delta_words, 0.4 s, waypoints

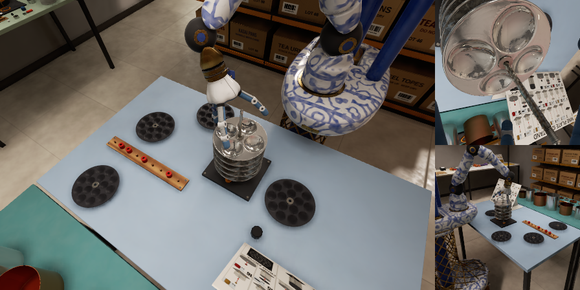R 38 500 422, 34 88 -33, 62 -47 -63, 142, tips 0 -91 142, 78 45 143, -78 44 142. Base. Camera 1515, -2 82 58, 100 3 0

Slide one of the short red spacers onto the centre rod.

R left 6 up 4 away 5 tipaway 0 close 6t500515505i485491504m514493504 B500500500
